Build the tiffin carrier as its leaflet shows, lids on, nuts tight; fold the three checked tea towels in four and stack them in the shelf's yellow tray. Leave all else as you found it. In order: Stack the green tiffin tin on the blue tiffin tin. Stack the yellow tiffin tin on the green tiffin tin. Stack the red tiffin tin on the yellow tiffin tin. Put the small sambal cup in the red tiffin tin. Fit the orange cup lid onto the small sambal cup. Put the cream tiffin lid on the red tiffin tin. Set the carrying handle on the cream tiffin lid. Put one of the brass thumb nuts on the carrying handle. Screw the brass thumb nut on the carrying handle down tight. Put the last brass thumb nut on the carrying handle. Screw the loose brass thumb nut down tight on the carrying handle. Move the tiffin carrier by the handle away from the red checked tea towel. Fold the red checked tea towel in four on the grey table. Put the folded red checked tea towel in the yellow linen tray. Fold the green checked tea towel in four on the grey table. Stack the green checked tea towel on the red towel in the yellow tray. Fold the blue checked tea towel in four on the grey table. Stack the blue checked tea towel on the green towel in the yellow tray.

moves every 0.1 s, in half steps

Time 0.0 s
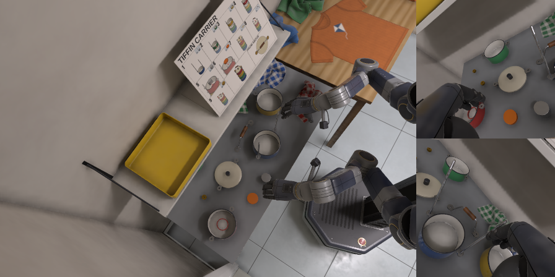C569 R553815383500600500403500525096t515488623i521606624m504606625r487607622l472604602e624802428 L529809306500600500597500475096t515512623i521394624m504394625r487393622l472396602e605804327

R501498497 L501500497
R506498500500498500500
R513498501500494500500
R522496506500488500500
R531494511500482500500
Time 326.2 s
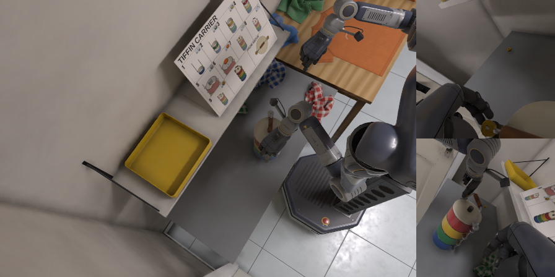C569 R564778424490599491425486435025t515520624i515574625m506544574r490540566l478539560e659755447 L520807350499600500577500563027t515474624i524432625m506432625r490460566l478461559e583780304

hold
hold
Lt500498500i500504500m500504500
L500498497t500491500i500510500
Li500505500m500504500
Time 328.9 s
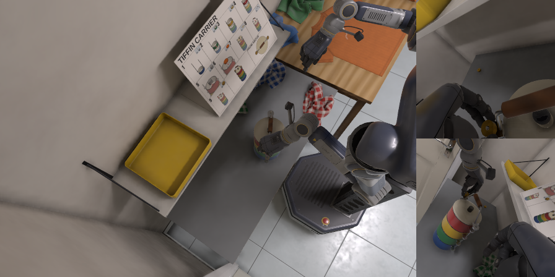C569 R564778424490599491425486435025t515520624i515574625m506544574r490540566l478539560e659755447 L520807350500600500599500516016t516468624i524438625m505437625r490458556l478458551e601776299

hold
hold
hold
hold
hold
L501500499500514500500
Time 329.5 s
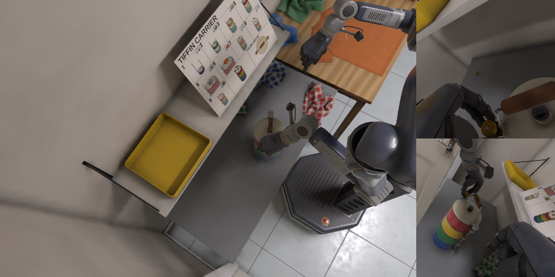C569 R564778424490599491425486435025t515520624i515574625m506544574r490540566l478539560e659755447 L520807350500600500599500514016t516468624i524438625m505437625r490457556l478458551e601775299

L501500499500528500500
L500498497500532500500
L502498496501530499500
L500498497503530500500
L501500499501532501500
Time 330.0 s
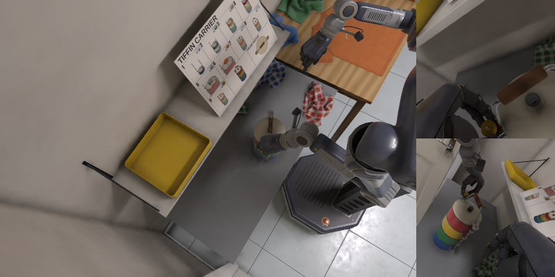C569 R564778424490599491425486435025t515520624i515574625m506544574r490540566l478539560e659755447 L520807350500600500599500487015t515468624i524438625m505437625r490457556l478458551e606773297

L503498497500532500500
L501498499500530500500
L501500499500530500500
L501498499500530500500
L500498497501518501500
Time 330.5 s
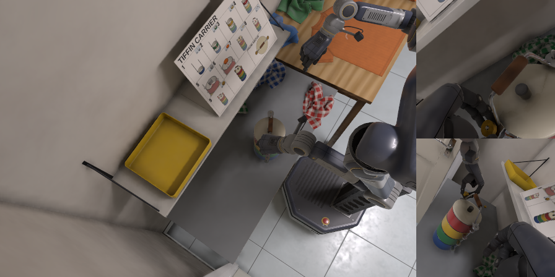C569 R564778424490599491425486435025t515520624i515574625m506544574r490540566l478539560e659755447 L520807350500600500591500458015t515468624i524438625m505437625r490457556l478458551e607772296

hold
hold
hold
Re490522482
Re481542464
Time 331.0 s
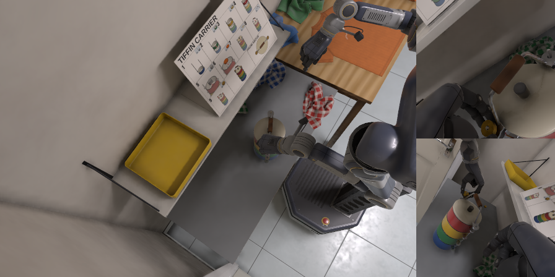C569 R564778424490599491425486435025t515519624i515574625m506544574r490540566l478539560e659757445 L520807350500600500590501456015t515468624i524438625m505437625r490457556l478458551e607772296

Re475546458
Re473544457
Re471540459
Re478526469 L501498499
hold
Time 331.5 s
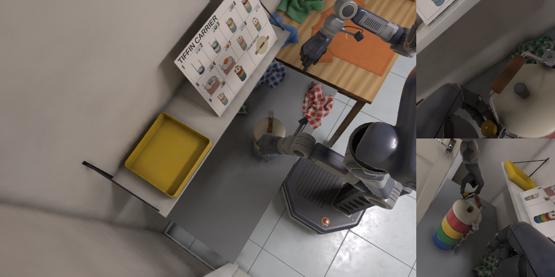C569 R564778424490599491425486435025t515519624i515574625m506544574r490540566l478539560e652768434 L520807349500600500590500456015t515468624i524438625m505437625r490457556l478458551e607772296

hold
hold
R503500497
R503504495499502499500
R505512493493506495500
R510520491488510492500e511506485
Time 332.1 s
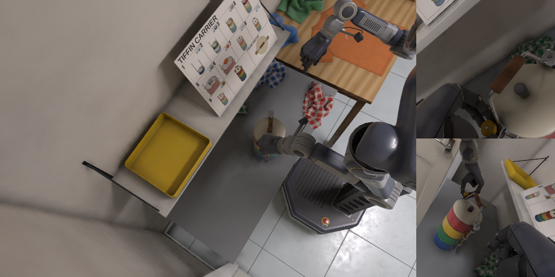C569 R565779423491599489424486437025t515519624i515574625m506544574r490540566l478539560e652769433 L520807349500600500590500456015t515468624i524438625m505437625r490457556l478458551e607772296

R513528488485514489500e517508480 Lt500484495i498510497m501506498r500499500
R514534482481518488500e518510473
R514538474478520485500e519512464
R514540468474522483500e517514456
R509542462471524483500e514514450
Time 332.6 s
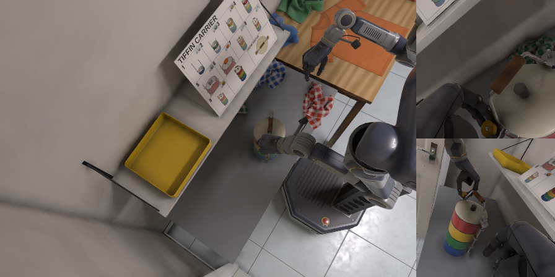C569 R568789417500595470412486454025t515519624i515574625m506544574r490540566l478539560e657772424 L520807350500600500590501456016t514468624i524439625m507437625r490457556l478458551e607772296

R502540458468526483500e511516447
R497536452466528483500e505516442
R489528448465528485500e498516440
R480520448464526487500e490516441
R470514449465526488500e482516444
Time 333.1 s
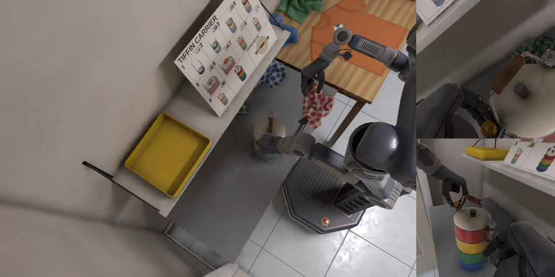C569 R566798403502580440402489482025t515519624i515574625m506544574r490540566l478539560e657776408 L520807350500600500590501456016t514468624i524439625m507437625r490457556l478458551e607772296

R459506451467524490500e474514448
R451496458468522491500e467512454 Lt502484495i498509497
R447488465472522493500e462510461
R443482473476520494500e461510468
R443478481478518496500e459508475
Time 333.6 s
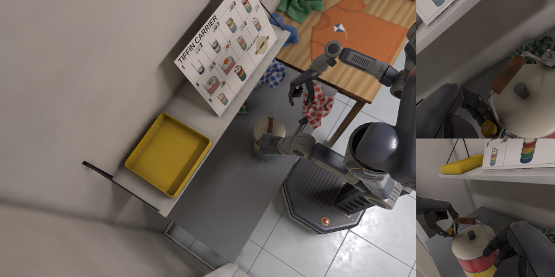C569 R551796392492559420400495506025t515519624i515574625m506544574r490540566l478539560e648779396 L520807350500600500590501456016t514468624i524439625m507437625r490457556l478458551e607772296

R444476489479516497500e458506484
R448476496483514499500e462504491
R453476502487512498500
R459478505490512498500
R466480507492510500500
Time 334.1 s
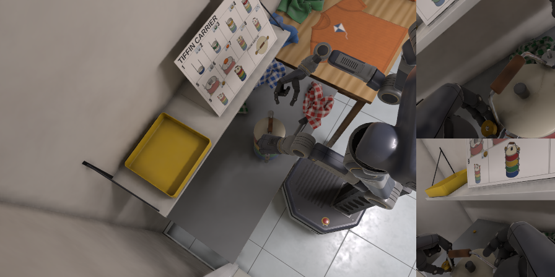C569 R537789392482547413402499519025t515519624i515574625m506544574r490540566l478539560e637781393 L520807350500600500590501456016t515468624i524439625m507437625r490457556l478458551e607772296

R474482504494508500500 Lt503484495
R481486506497506500500e488500508
R489490502499504501500
R496496504
hold
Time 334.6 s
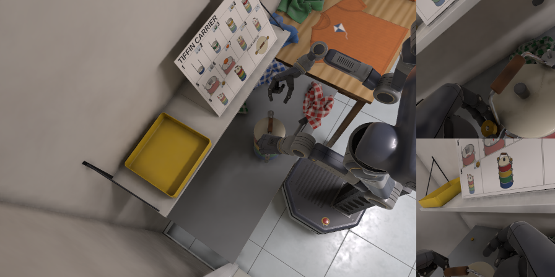C569 R531786393478544413403500524025t515519624i515574625m506544574r490540566l478539560e634781394 L520807350500600500590501456016t515468624i524439625m507437625r490457556l478458551e607772296

hold
hold
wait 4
R499504490
R495510480i500501500
R490514471t500505500i500496500m500500499l501501499
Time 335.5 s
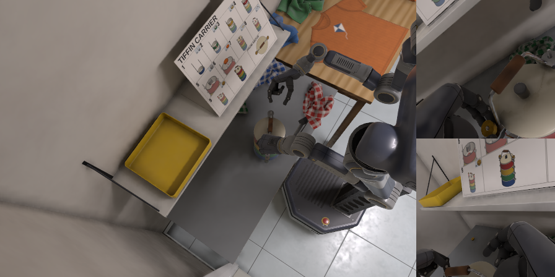C569 R531787391478544413403500524025t515519624i515574625m506544574r490540566l478539560e635781394 L520807349500600500590501456016t515468624i524439625m507437625r490457556l478458551e607772296

R485518465t500501500i500499500m500499500l501500500
R482520462t500505500i500496500m500500499l500500499
R484518464t500498500i500501500m500500501l500500501
R487514471
R493510480
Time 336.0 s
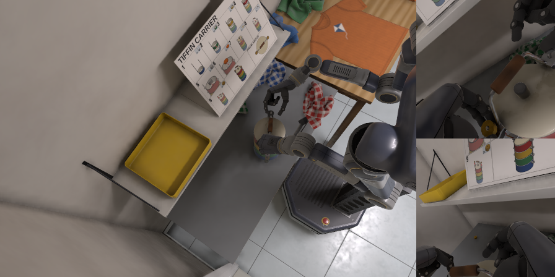C569 R526792382478544413403500524022t515521624i515573625m506543574r490540566l478539560e635781395 L520807349500600500590501456016t515468624i524439625m507437625r490457556l478458551e607772296

R498506489500500497500
hold
R501498499500500500500 Lt504484495m499507497
hold
R501500499t500502500i500498500
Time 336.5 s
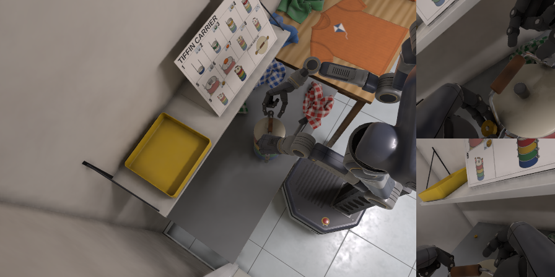C569 R525793381479544413403501524023t515520624i515573625m506543575r490540566l478539560e635781395 L520807349500600500590501456016t516468624i524439625m506437625r490457556l478458551e607772296

R499504493t500504500i500497500m500500499l500500499
R498506486t500503500i500498500
R497506481500500503500t500502500
R497508481t500507499i500493499m500500498r500501498l501500498
R497508481t500503500i500497500m500500501r500501500l501500500
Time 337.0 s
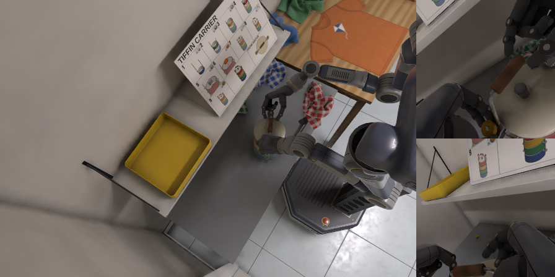C569 R524795378478544413403500524017t515525624i516570625m506543573r490540565l478539559e635781395 L520807349500600500590501456016t516468624i524439625m506437625r490457556l478458551e607772296

R497506484i500497500r500500501
R498502491t500503500i500497500m500500501r500500501
R500500497t500499500i500499500r500500501
Rt500504499i500497499r500500499
Rt499498501i499501501r500500501
Rt500502501i499499501m500500501
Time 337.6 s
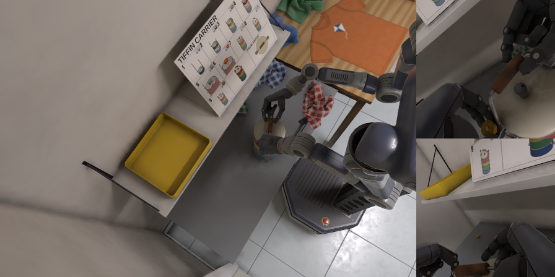C569 R523796375478544413403500524011t515529624i516566625m506543574r490540566l479539559e635781395 L520807349500600500590501456016t516468624i524439625m506437625r490457556l478458551e607772296

Rt500502501i500498501
Rt500505500i500494500
Rt500506500i501494500
Rt500506500i501494500r500500499
Rt500502499i500497499 Lt502484495
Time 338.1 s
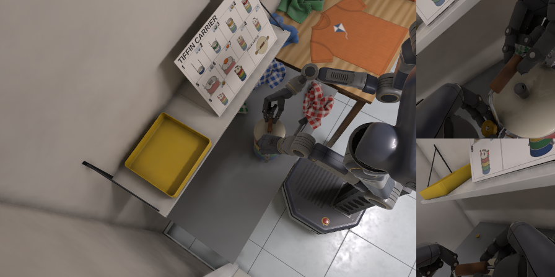C569 R523796376478544413403500524006t515532625i516562626m506543575r490540566l479539559e635781395 L520807349500600500590500456016t516468624i524439625m506437625r490457556l478458551e607772296

Rt501506498i501493498m500500498r500500498l500500499
Rt501510496i501489496m500500497r500500497l500500497
Rt501513496i502489496
Rt501513496i502488496m500500497r500500497l501501497
Rm500500497r500500497l501501498
Rm500500497l501501498
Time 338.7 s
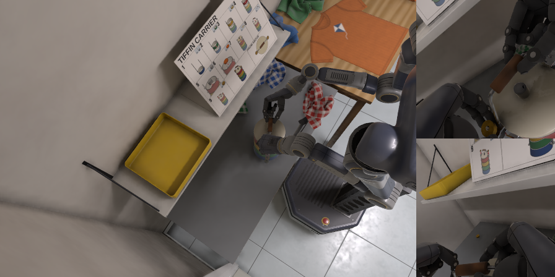C569 R523796376478544413403500524005t515533624i516560625m506544570r490540562l479540556e635781395 L520807349500600500590500456016t516468624i524439625m506437625r490457556l478458551e607772296

Rm500500497r500500497l500500498
Lt501488496i499507497m500505498
Rm500500497r500501497l500500498 L501500499t500496499i500502499m500502499
Lt500501500i500499500m500499500
Rm500500497r500501498l500501498 L501500499499500499500t500502500i500498500m500498500
Lt500503500i500497500m500497500
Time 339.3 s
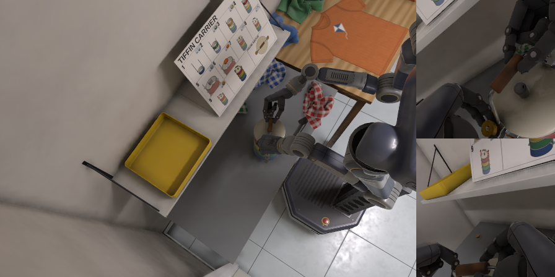C569 R523796375478544413403500524005t515533624i516561625m507544565r490541558l478541552e635781395 L520807349500600500590500456020t515471624i524437625m506436625r490457556l478458551e607772296

Rm500501497r500501499 Lt500504500i500496500m500496500
Lm500497500
Li499497500m500499500r500500503l500500502
Rt502512496r499501499l500501499 L503498500500496500500r500502506l501502505
L503500500500470500500r500501504l501503505e504500510
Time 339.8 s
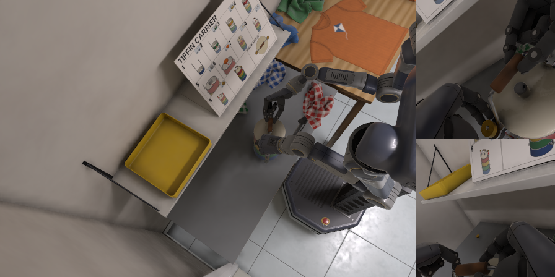C569 R523796375478544413403500524005t515533624i516561625m507545563r490542556l478542551e635781395 L520807349501600500592499460027t515474624i524432625m506433625r490458560l478459554e607773296

L503500500500442500500m500499500r500502506l501502505
Rt502510497i501490497r500501499 L503500500500428500500r500502503l500500503
Rt501507498i500494498r500501500 L500498500500426500500r500502503l500500502
Rt501506499i500495499m500500502r500500501l501499502 L500498500500426500500r500500502l500500502
Rm500500503r500499502 L501498499500426500500r500500502
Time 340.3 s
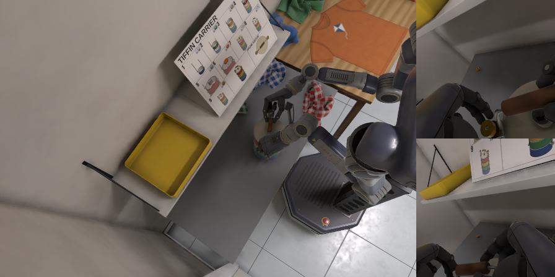C569 R523796376478544413403500524006t516532624i515561626m507545564r490543557l478541551e635781395 L520807350501600500597499526027t515474624i523432625m506432625r490460565l479461559e600776300

Rr500499503l501499502 L501498499500426500500
Rm500500502l500499502 L500498497500432500500
L500500497500458500500
L501500499500486500500
hold
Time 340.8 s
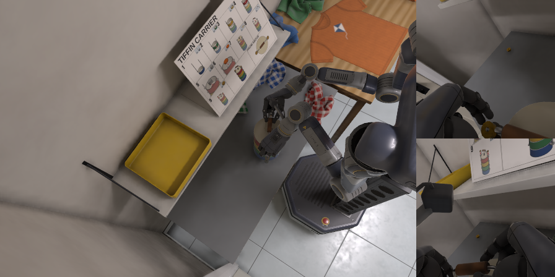C569 R523796376478544413403500524006t516533624i515562626m507544566r490542559l478540554e635781395 L520807349500600500579500562027t515474624i523432625m506432625r490460566l479460559e583780304

L504498499t500496500i500504500m500503500
Lt500495500i500505500m500510500
hold
Lt500496500i500505500m500504500
Lt500499500i500501500
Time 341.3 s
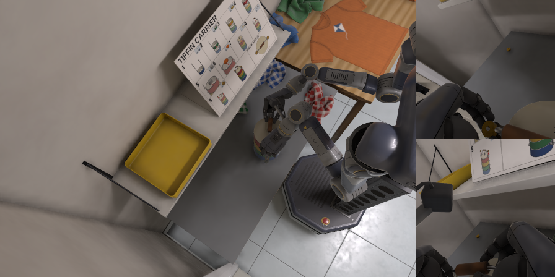C569 R523796376478544413403500524006t516533625i515562626m507544566r490542559l478540554e635781395 L520807349500600500579500561018t515471625i524437626m506439625r490460566l479460559e583780304

Lt501493498i500503499m500502499r500500499l500500499
Lt501487496i499505498m500506498r500500497l500500497
Ll501500497
L501500499500502500500i499506499m500506498r500500497
L501498499500520500500i499506498r500500497l501499498
L501498499500538500500l501500498
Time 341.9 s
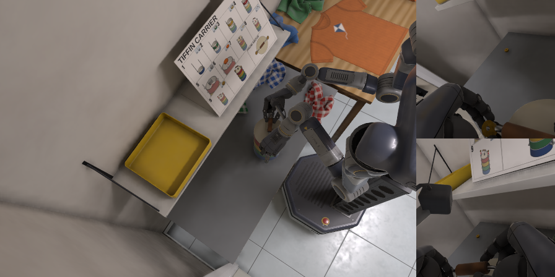C569 R523796376478544413403500524006t516533625i515562626m507544566r490542559l478540554e635781395 L520807349500600500583500556016t515469624i524437626m506440625r490460562l479460556e586780303

Rt499505499i501493498m500500501l501500500 L501500499500548500500r500500497l500500498
L503500500500550500500r500500497l500500498
L503498500501548501500
L503498500501548501500t501488497r500499498l500499498
Rt501507498 L503498500500550503500t501486496i499508498m500506497r500499498l500499498
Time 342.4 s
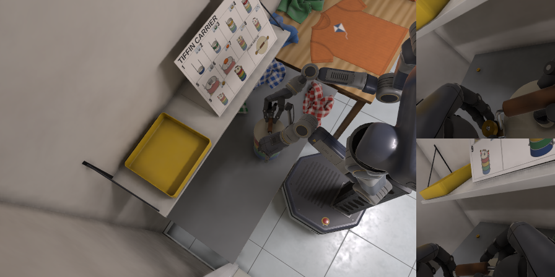C569 R523796375478544413403500524006t515532625i515561626m507544567r490542559l479540554e635781395 L520807349500600500599500514016t516469624i524437625m506440625r490460558l479460553e602775300

L503498500500550500500t500489497i499507499m500505498
L503500500500548500500r499499499l500499499
L503500500501548501500i499507498l500499499
L503498500500548500500r499499499
L503498500500546500500t500492498i499505498m500504498
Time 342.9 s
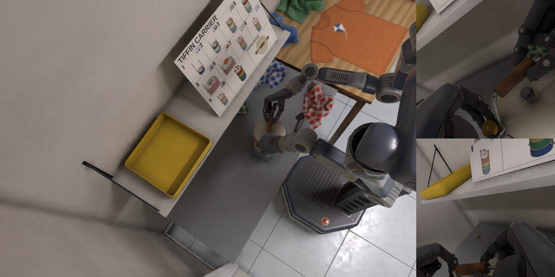C569 R523796375478544413403500524006t515532625i515561626m507544567r490542559l479540554e635781395 L520807349500600500595500468016t516469624i524437626m506440625r490459557l478458551e608772297

L503498500500530500500t500497499i500502499m500501499
Lt500501500i500499500m500499500r500501501
Lt500502500i500498500m500498500l500501501
Lt500503500i500497500m500497500
Lt500504500i500496500m500496500
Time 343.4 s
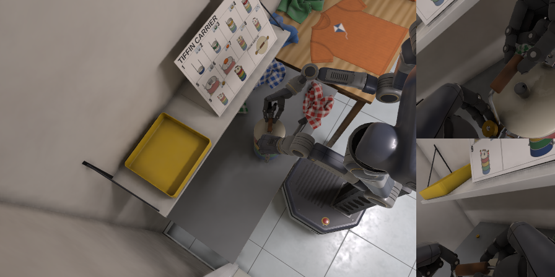C569 R523796376478544413403500524006t515532625i515561626m507544567r490542559l479540554e635781395 L520807349500600500590500456021t516472624i524435625m506438625r490460557l478459552e607772297

Lm500493500r500500503l501501503
Lt500501500m500495500r500501504
L501500499500494500500r500500507
L501502499500468500500l501502503
L503502500500442500500t499500500l501502503
